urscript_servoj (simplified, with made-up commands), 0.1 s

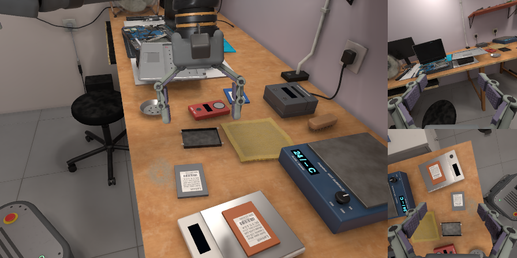R joints 8 42 76 25 -95 -50, 410 -543 181, -16 -25 -95, -66 75 -8, 106. L joints -22 32 75 150 -53 37, 431 295 189, 79 -61 -7, -61 -76 -21, 106. Torso joints 820. Camera 102 -772 455, 62 49 -61, 64 -77 3
right: servoj([0.1440, 0.7266, 1.3253, 0.4417, -1.6527, -0.8759])
right: rq_move(0)
left: servoj([-0.3824, 0.5622, 1.3105, 2.6238, -0.9293, 0.6506])
left: rq_move(0)
set_torso([0.820])

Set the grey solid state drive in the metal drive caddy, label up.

right: servoj([0.2212, 0.6157, 1.2618, 0.3056, -1.7228, -1.0215])
left: servoj([-0.3826, 0.5619, 1.3100, 2.6246, -0.9313, 0.6492])
